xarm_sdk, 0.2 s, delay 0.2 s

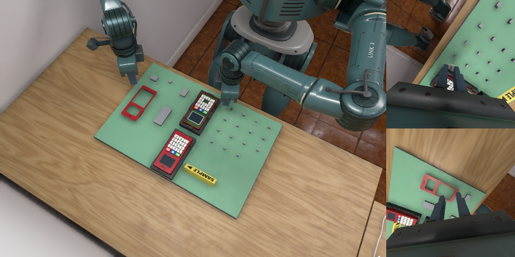R 417 -277 114, 0 0 -100, -77 -64 0, 26. L 317 -2 61, 0 0 -100, 91 41 0, 14. Base. Camera 791 139 838, -39 -21 -90, -49 87 1
right.set_servo_cartesian([417.4, -276.6, 113.9, -179.8, -0.2, -50.1])
right.set_gripper_position(203)
left.set_servo_cartesian([316.6, -1.7, 60.6, -179.9, 0.2, 114.2])
left.set_gripper_position(105)
base.move(0.0, 0.0, 0.0)

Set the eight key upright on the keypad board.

right.set_servo_cartesian([417.6, -276.7, 113.8, -179.8, -0.1, -50.1])
left.set_servo_cartesian([334.1, -30.7, 65.2, -179.9, 0.1, 148.1])
left.set_gripper_position(83)
base.move(-0.1, 0.0, 0.0)
